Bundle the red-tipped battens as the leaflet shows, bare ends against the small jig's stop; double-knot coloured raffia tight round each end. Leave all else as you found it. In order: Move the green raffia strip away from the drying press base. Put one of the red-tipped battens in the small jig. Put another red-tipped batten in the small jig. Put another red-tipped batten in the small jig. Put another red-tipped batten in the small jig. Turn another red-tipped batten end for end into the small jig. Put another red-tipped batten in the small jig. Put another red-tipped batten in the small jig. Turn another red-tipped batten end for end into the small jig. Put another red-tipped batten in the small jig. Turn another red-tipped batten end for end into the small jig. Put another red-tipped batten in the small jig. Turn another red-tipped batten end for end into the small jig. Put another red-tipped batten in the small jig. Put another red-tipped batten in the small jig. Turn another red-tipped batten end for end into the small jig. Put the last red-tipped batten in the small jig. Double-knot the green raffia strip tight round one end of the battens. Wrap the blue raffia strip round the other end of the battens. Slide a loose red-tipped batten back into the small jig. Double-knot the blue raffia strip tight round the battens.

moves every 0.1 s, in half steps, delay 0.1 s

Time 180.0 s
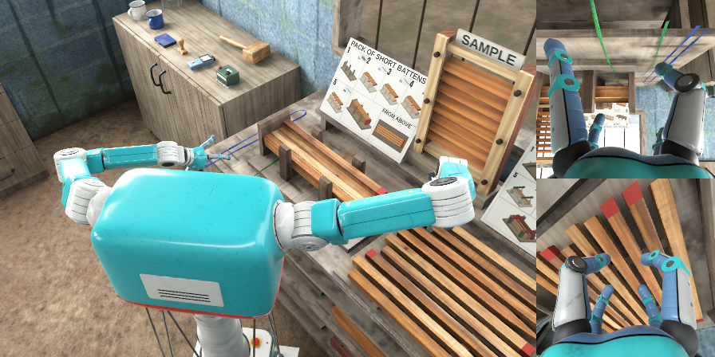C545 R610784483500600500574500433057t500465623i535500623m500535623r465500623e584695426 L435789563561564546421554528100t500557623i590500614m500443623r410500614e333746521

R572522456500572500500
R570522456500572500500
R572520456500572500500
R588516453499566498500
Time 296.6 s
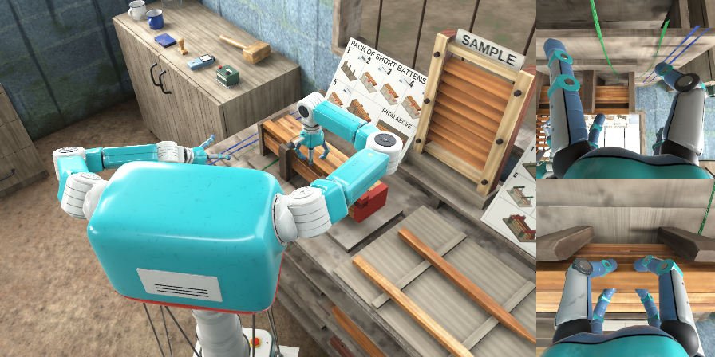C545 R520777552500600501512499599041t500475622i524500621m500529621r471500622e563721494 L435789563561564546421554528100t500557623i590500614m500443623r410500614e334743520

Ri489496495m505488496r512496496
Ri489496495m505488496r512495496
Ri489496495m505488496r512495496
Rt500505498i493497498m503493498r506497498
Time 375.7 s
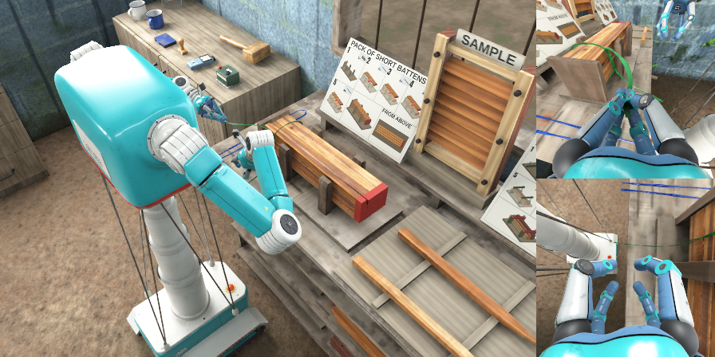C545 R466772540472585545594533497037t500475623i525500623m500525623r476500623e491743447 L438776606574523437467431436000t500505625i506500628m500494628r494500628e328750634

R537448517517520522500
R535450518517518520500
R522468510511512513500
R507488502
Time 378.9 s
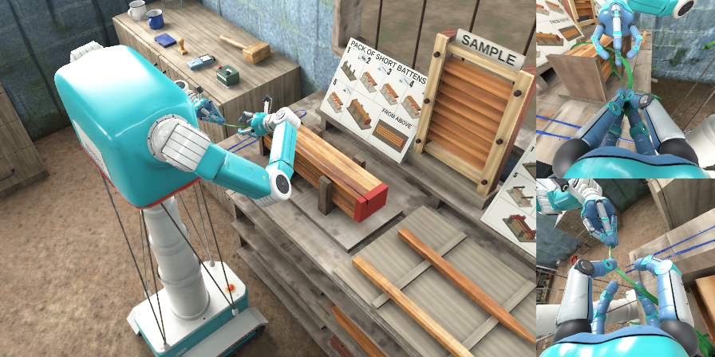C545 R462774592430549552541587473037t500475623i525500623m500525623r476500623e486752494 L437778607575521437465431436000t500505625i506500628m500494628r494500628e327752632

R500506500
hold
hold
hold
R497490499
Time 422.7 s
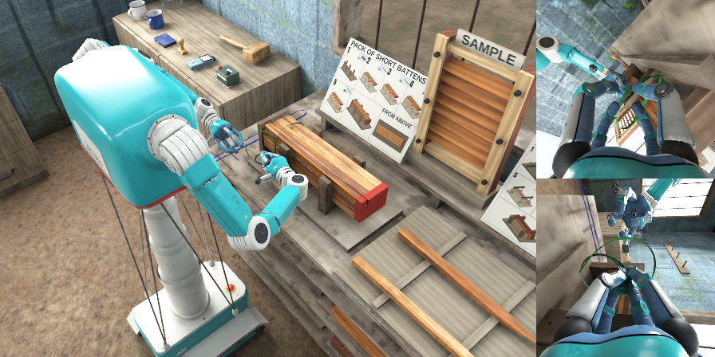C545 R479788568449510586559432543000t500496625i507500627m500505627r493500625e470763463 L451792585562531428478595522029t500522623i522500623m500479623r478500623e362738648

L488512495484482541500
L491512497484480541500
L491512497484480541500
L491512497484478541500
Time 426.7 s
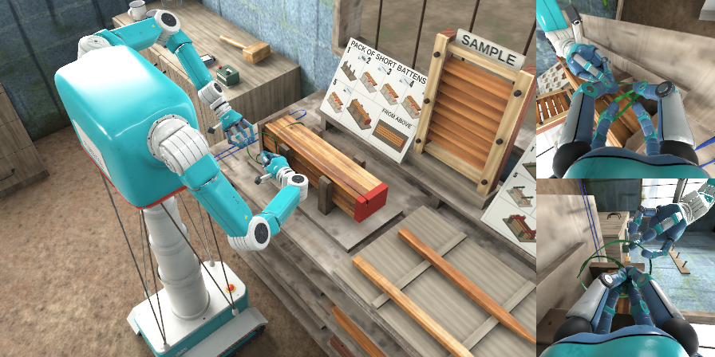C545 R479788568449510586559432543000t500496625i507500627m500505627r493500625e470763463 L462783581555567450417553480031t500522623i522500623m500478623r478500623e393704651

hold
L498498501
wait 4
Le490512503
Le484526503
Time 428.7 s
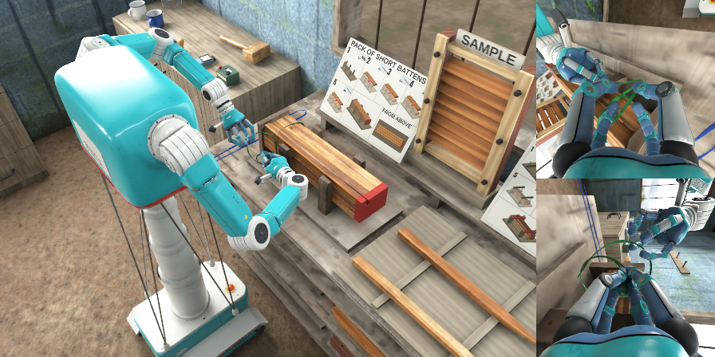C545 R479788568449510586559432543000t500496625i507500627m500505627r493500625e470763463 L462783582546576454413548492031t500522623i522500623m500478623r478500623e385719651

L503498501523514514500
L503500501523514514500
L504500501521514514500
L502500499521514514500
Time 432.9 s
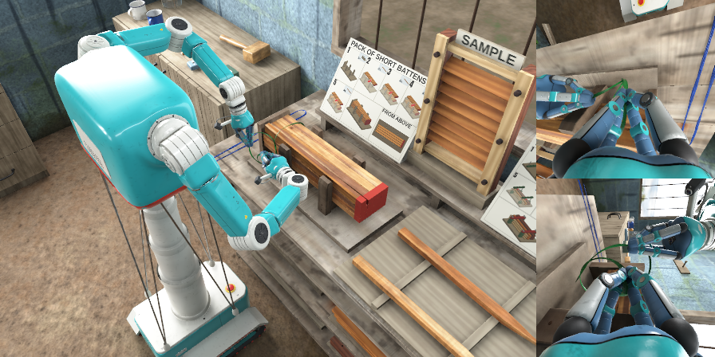C545 R479788568449510586559432543000t500496625i507500627m500505627r493500625e470763463 L463785583518596480407523529000t500506625i505500627m500494628r495500627e406705640

hold
hold
hold
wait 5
L505502496
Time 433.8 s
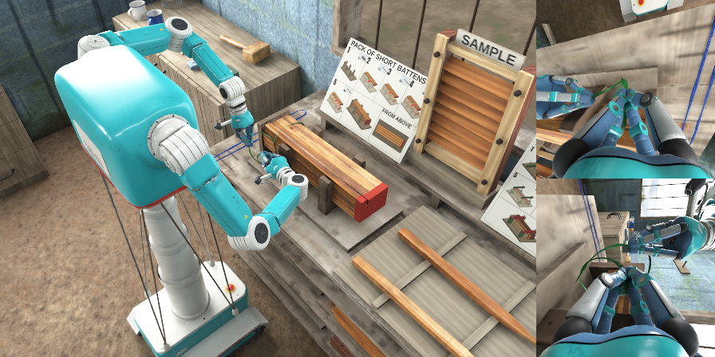C545 R479788568449510586559432543000t500496625i507500627m500505627r493500625e470763463 L463785583518596480407523529000t500506625i505500627m500494628r496500627e406705640

L510508493
L511510490
L510512491
L510512491e514502485
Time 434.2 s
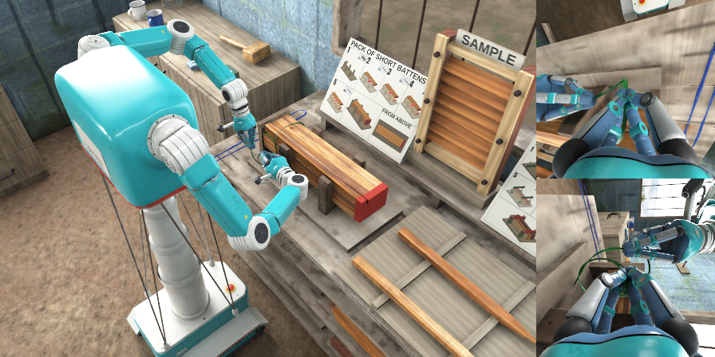C545 R479788568449510586559432543000t500496625i507500627m500505627r493500625e470763463 L465787582518596480407523529000t500506625i505500627m500494628r496500627e407707638

L510512493e512504486
L510512493
L508514493
L507516496
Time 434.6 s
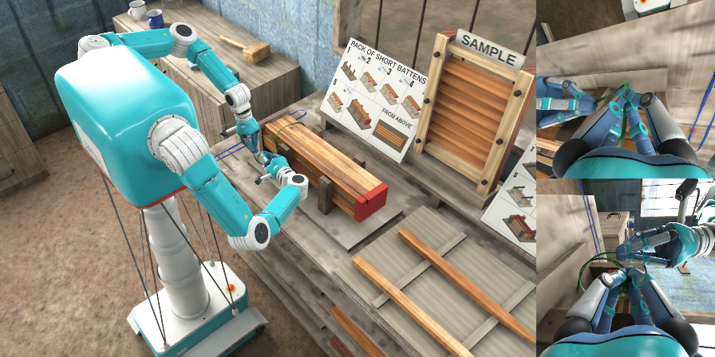C545 R479788568449510586559432543000t500496625i507500627m500505627r493500625e470763463 L468791580518596480407523529000t500506625i505500627m500494628r496500627e410708635

L507514496
L503508497
hold
hold
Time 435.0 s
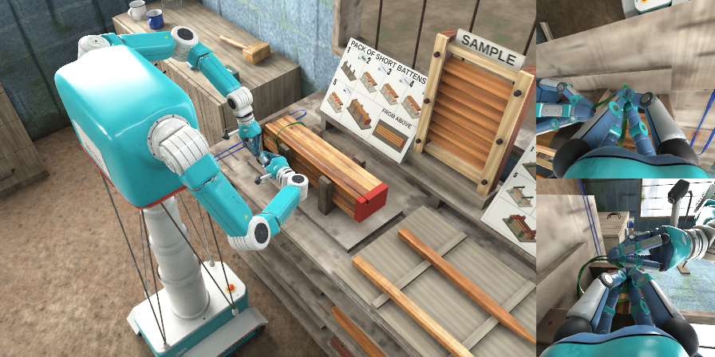C545 R479788568449510586559432543000t500496625i507500627m500505627r493500625e470763463 L469793579518596480407523529000t500506625i505500627m500494628r496500627e410711633

hold
R499488496e508494491 L500504494
R496478495 L499510490
R496472493 L497506490
R496474493
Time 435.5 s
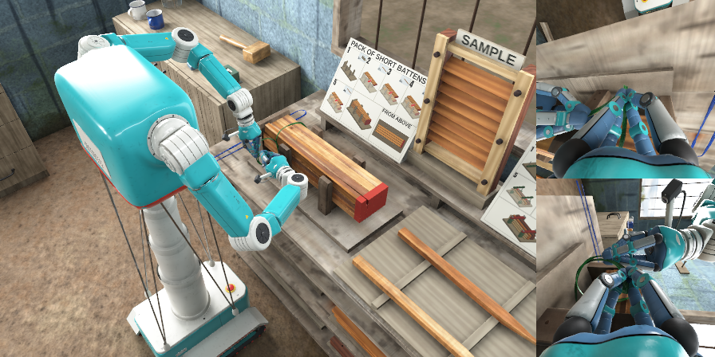C545 R479786567449510586559432543000t500496625i507500627m500505627r493500625e471762461 L469795578518596480407523529000t500506625i505500627m500494628r496500627e411712632

R496474495
R496474495 L500498500
R498472492
R496474493
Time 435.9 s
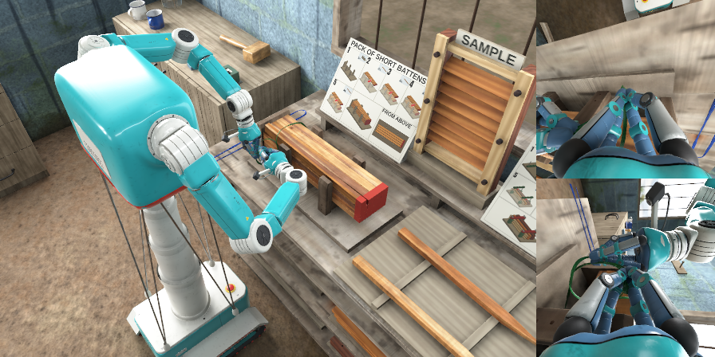C545 R478781566449510586559432543000t500496625i507500627m500505627r493500625e472761458 L469795578518596480407523529000t500506625i505500627m500494628r496500627e411712632

R497484497
hold
hold
hold
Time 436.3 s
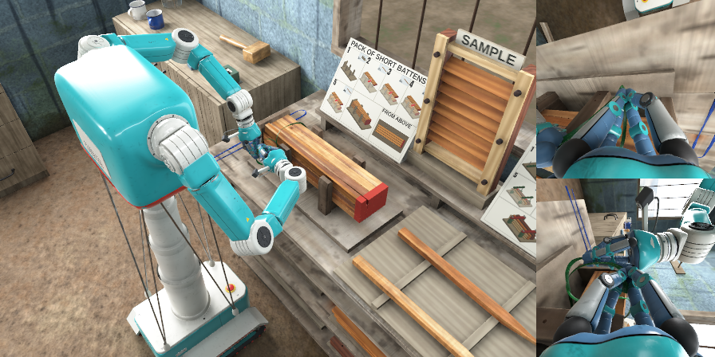C545 R478778566449510586559432543000t500496625i507500627m500505627r493500625e472761457 L469795578518596480407523529000t500506625i505500627m500494628r496500627e411712632

R501488496 L503502501
R503480495 L507506502
R503478495
R501480496 L501500497
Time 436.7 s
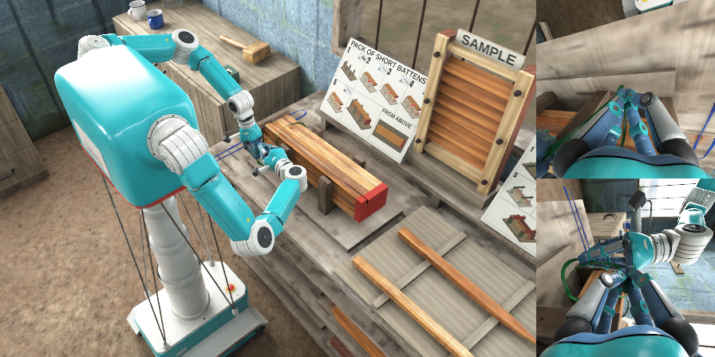C545 R478775565449510586559432543000t500496625i507500627m500505627r493500625e473760456 L470796578518596480407523529000t500506625i505500627m500494628r496500627e411713632

R501486496
hold
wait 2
Lt500485490i474500485m500527484r526500485
Lt500496495i490500493m500512492r510500493
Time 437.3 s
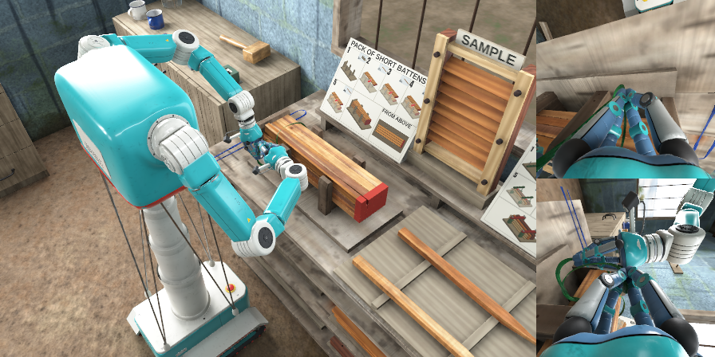C545 R478773565449510586559432543000t500496625i507500627m500505627r493500625e473760455 L470796578518596480407523529000t500506625i505500627m500494628r496500627e411713631

Lt500510498i509500498m500492497r490500498
Lt500514499i517500498m500484497r484500498
Lt500515500i520500497m500482496r479500497
Lt500507501i513500497m500490498r487500497
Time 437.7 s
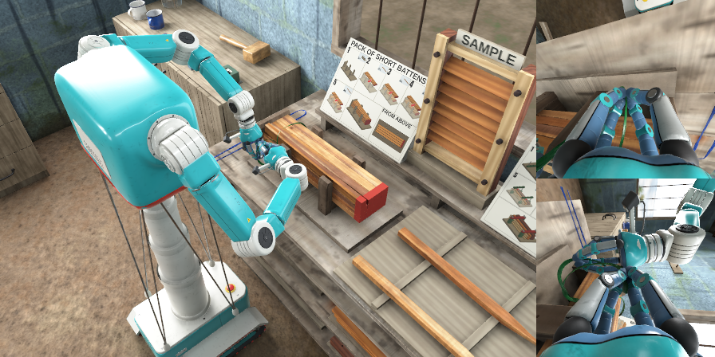C545 R478773565449510586559432543000t500496625i507500627m500505627r493500625e473760455 L470796578518596480407523529010t500513623i510500625m500490625r490500625e411713631

Lt500502500i504500498r495500498
Lr501500499
Lm500501500
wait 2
L498486501
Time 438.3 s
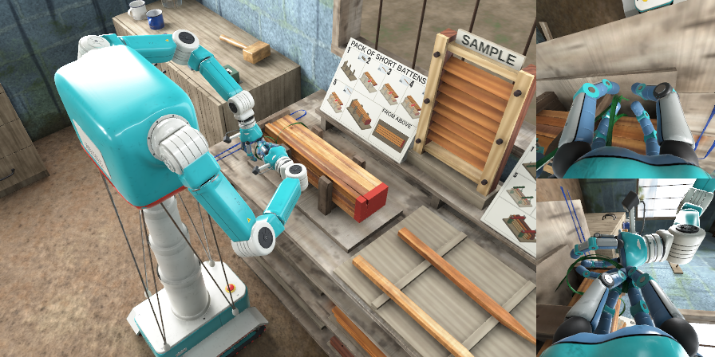C545 R478773565449510586559432543000t500496625i507500627m500505627r493500625e473760455 L470796578518596480407523529027t500520623i520500623m500480623r480500623e411713631

L496474501
L496468501
L496468501
L497470503
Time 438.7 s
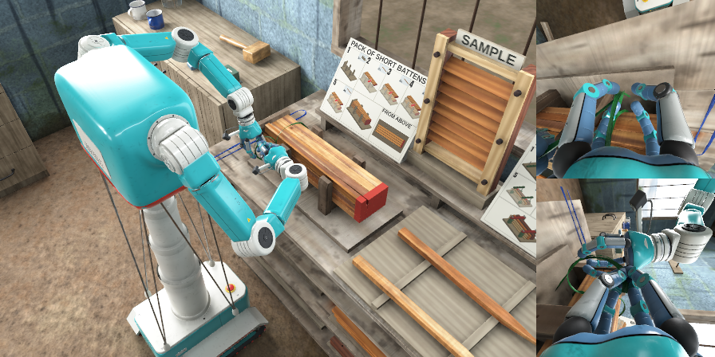C545 R478773565449510586559432543000t500496625i507500627m500505627r493500625e473760455 L469792578518596480407523529026t500520623i520500623m500480623r480500623e411711633

L496470501
L496470501
L496472501
L498480501
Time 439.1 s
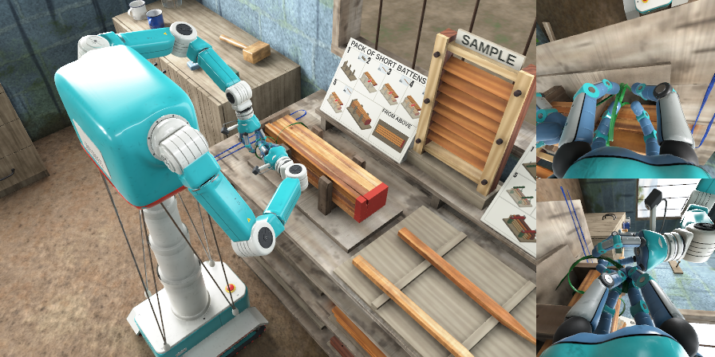C545 R478773565449510586559432543000t500496625i507500627m500505627r493500625e473760455 L469787579518596480407523529026t500520623i520500623m500480623r480500623e410707635

hold
hold
hold
L504486499
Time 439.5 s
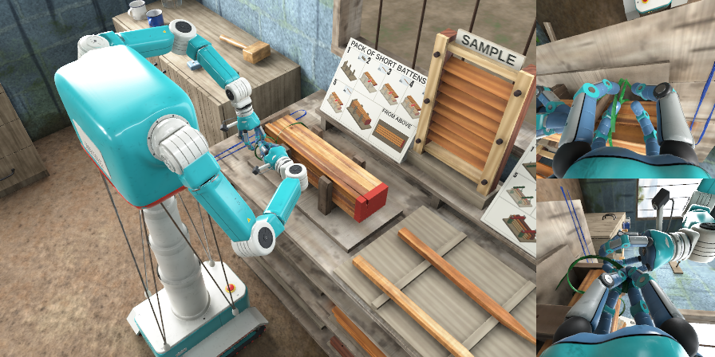C545 R478773565449510586559432543000t500496625i507500627m500505627r493500625e473760455 L469784579518596480407523529026t500520623i520500623m500480623r480500623e410706636

L508472498
L510466497
L506466498
L504466501e506472500
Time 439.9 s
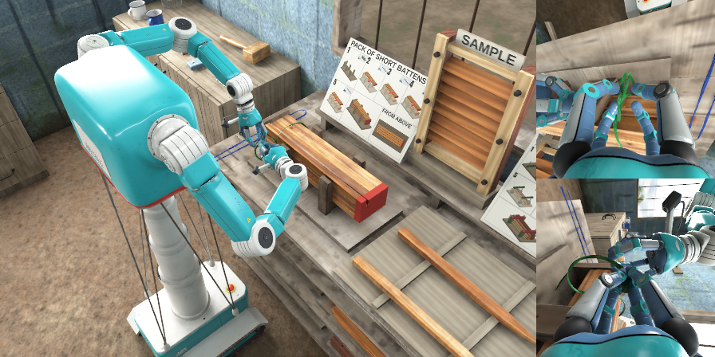C545 R478773565449510586559432543000t500496625i507500627m500505627r493500625e473760455 L471779579518596480407523529026t500520623i520500623m500480623r480500623e411703635

L501464502e503472503
L498464501
L498464501
L499466503
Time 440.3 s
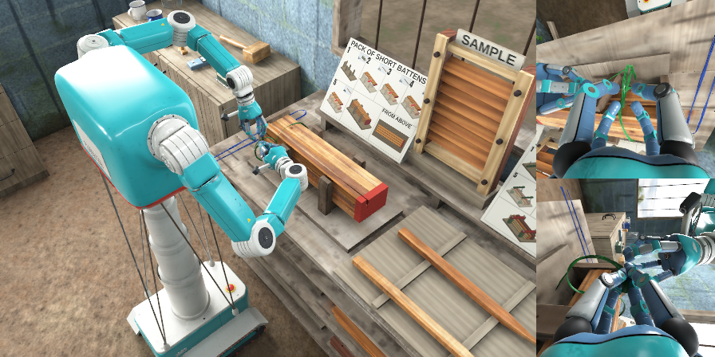C545 R478773565449510586559432543000t500496625i507500627m500505627r493500625e474760455 L471772579518596481407523529026t500520623i520500623m500480623r480500623e411698636

L501468502
L500478500
hold
hold
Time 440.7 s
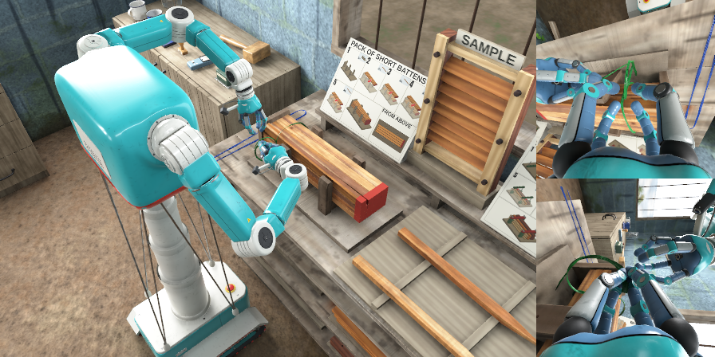C545 R478773565449510586559432543000t500496625i507500627m500505627r493500625e474760455 L471766580518596481407523529026t500520623i520500623m500480623r480500623e411695637

hold
R501480502 L479496507495490497500
R503464503 L456494514489480493500
R504458505 L447496517488474489500
R503460503 L450498514486474488500
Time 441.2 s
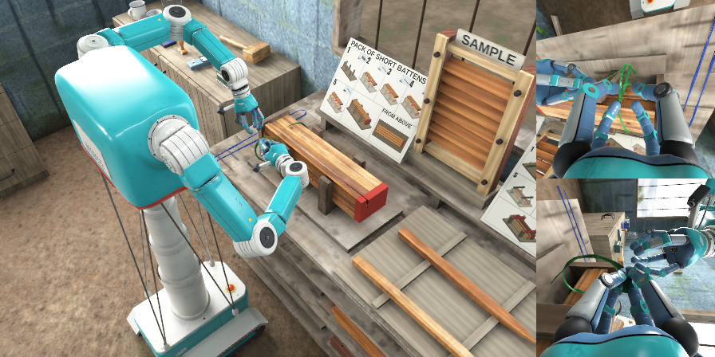C545 R479771565449510586559432543000t500496625i507500627m500505627r493500625e475759455 L468766581520596479406525524026t500520623i520500623m500480623r480500623e406695642

R505458503 L460508507486474488500
R505462503 L469516502487472487500
R503476501 L472522498487472487500
R500490500 L473524496487474485500
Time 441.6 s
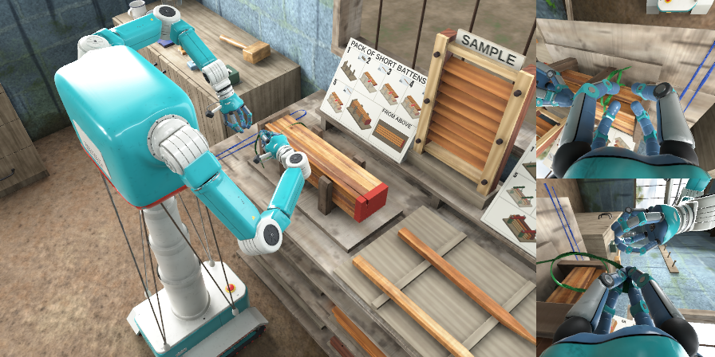C545 R480762566449510586559432543000t500496625i507500627m500505627r493500625e478757454 L458768583535590475407536499026t500520623i520500623m500480623r480500623e395699650

L475524495487474485500
L475524495487472487500
L478526497487472487500e454566500
L482530495487472485500e452570494
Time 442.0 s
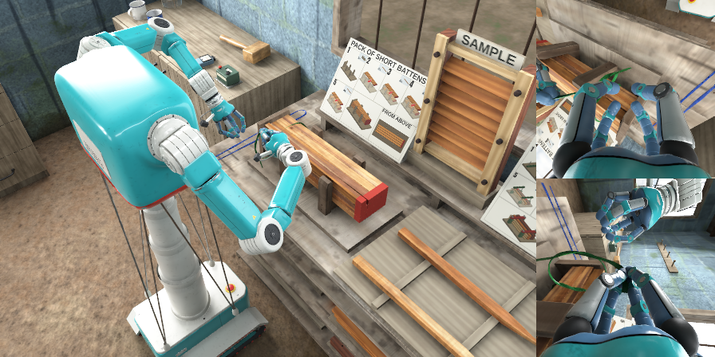C545 R480761566449510586559432543000t500496625i507500627m500505627r493500625e479756454 L453773583549583475413544476026t500520623i520500623m500480623r480500623e385712653

L492534494488472483500
L502538493491472484500
L510542493491474484500
L513544494490474482500
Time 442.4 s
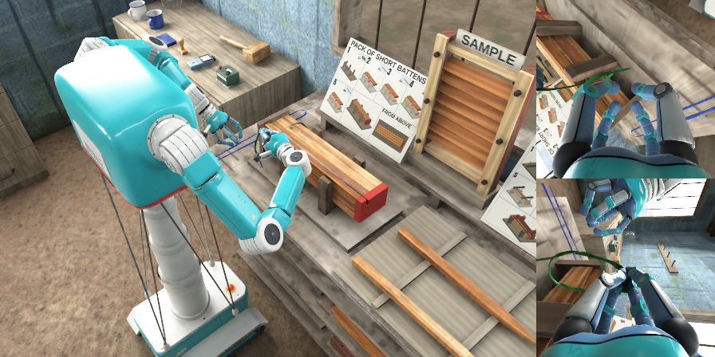C545 R480761566449510586559432543000t500496625i507500627m500505627r493500625e479756454 L452781582563575480426550454026t500520623i520500623m500480623r480500623e376729650

L512544492490472482500
L510538493493474483500e468568452
L504524494497484490500
hold
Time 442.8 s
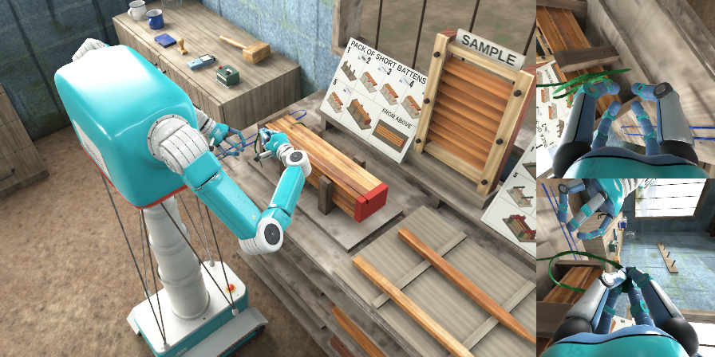C545 R480761566449510586559432543000t500496625i507500627m500505627r493500625e479756454 L455790580575565489444554437026t500520623i520500623m500480623r480500623e368746640

hold
hold
L510510493499494503500t500502500i501500500m500498500r498500500
L520524485500486506500
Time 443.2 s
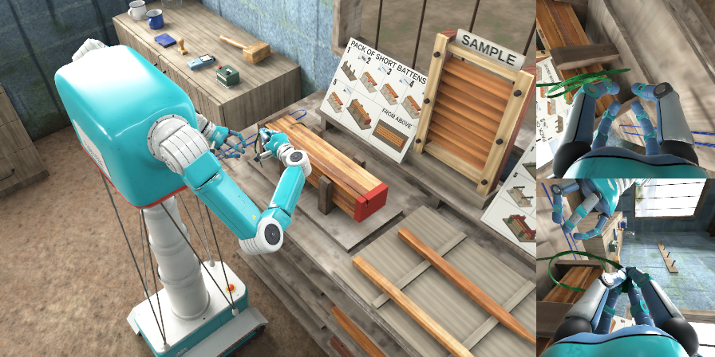C545 R480761566449510586559432543000t500496625i507500627m500505627r493500625e479756454 L455792580576564490446554436026t500520623i520500623m500480623r480500623e367747639

L524528482500482506500
L524528484500484506500
L524528488500486506500
L526526490501488504500
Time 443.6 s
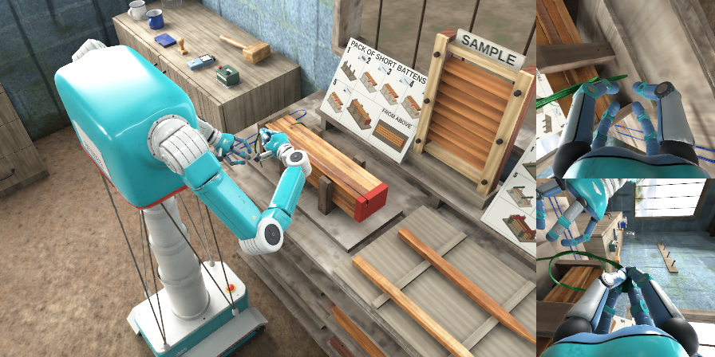C545 R480761566449510586559432543000t500496625i507500627m500505627r493500625e479756454 L460798577574568498451552430030t500522623i521500623m500479623r478500623e372753630

L529522493501492502500
L533520498e530498482
L536514501
L536510501
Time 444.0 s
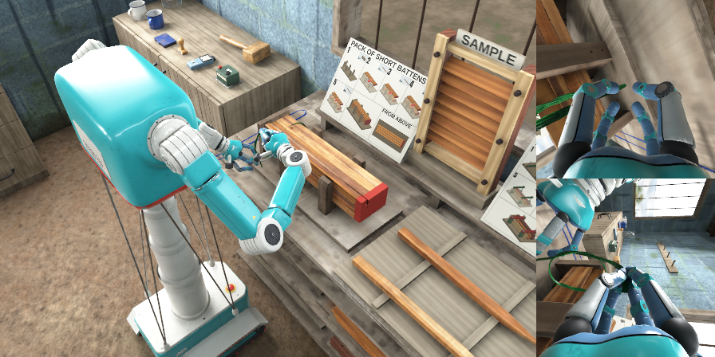C545 R480761566449510586559432543000t500496625i507500627m500505627r493500625e479756454 L467804576572569503454551427030t500522623i521500623m500478623r478500623e377755624

L530506501
L521500501
L511498501
hold
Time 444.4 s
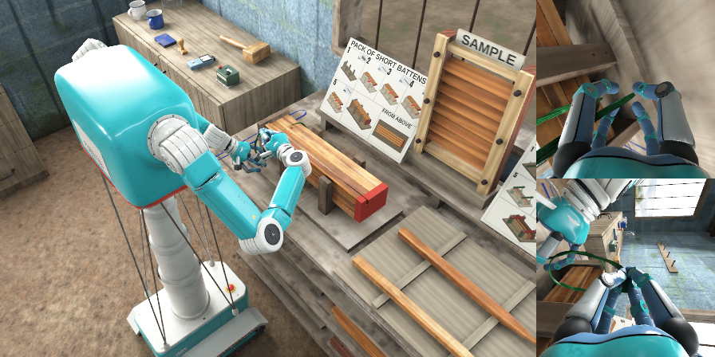C545 R480761566449510586559432543000t500496625i507500627m500505627r493500625e479756454 L473806576572569503454551427030t500522623i521500623m500478623r478500623e382754621

hold
hold
Lt500495500i496500500m500505500r504500500
hold
Li496500500m500505500r504500500
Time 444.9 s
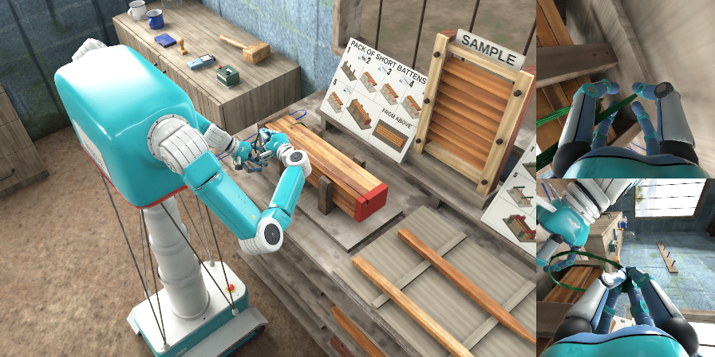C545 R480761566449510586559432543000t500496625i507500627m500505627r493500625e479756454 L474806576572569503454551427029t500521623i521500623m500479623r479500623e382754621

Lt500495500i495500500m500506500r505500500
Lt500495500m500506500
Li495500500m500506500r505500500
Lt500495500i495500500m500506499r505500500
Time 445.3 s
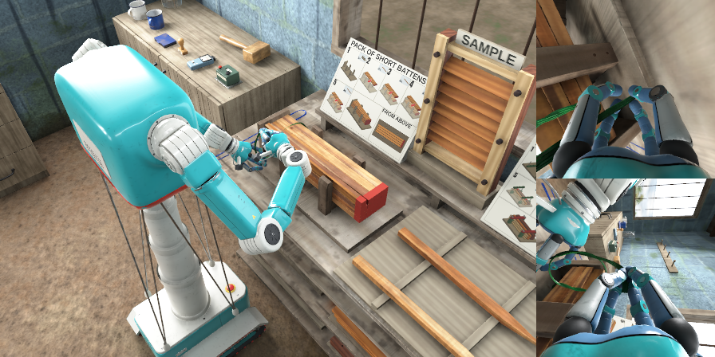C545 R480761566449510586559432543000t500496625i507500627m500505627r493500625e479756454 L474806576572569503454551427016t500515623i516500623m500485624r484500623e382754621

Lt500495500i495500500m500506499r505500500
Lt500495500i495500500m500506500r505500500
Lt500495500i495500500m500505500r505500500
Lt500495500i495500500m500505500r505500500
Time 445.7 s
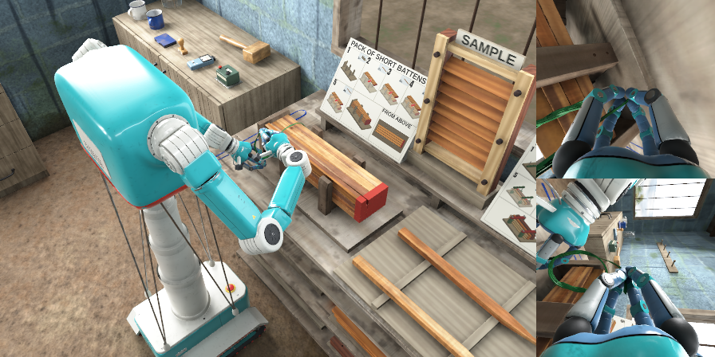C545 R480761566449510586559432543000t500496625i507500627m500505627r493500625e479756454 L474806576572569503454551427004t500509623i510500623m500492623r489500623e382754621

Lt500494500i494500500m500507502r506500500
Lt500493499i493500500m500508501r507500499
Lt500492499i491500501m500508499r510500501
Lt500492498i490500499r511500499
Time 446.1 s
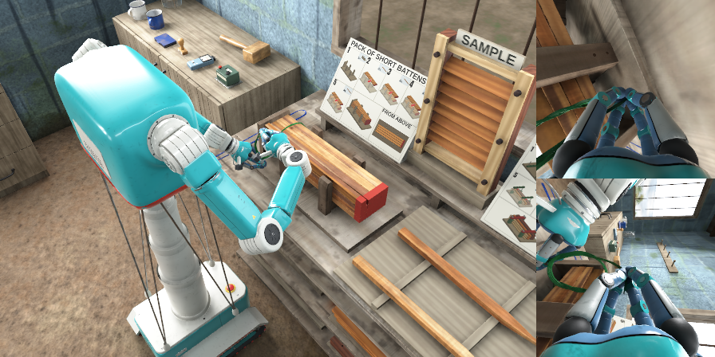C545 R480761566449510586559432543000t500496625i507500627m500505627r493500625e479756454 L474806576572569503454551427000t500507626i508500626m500494628r491500626e382754621

Lt500491495i486500495m500512495r514500495
Lt500481488i471500484m500527485r527500484
Lt500473481i462500473m500539472r537500473
Lt500471479i458500468m500543467r540500468
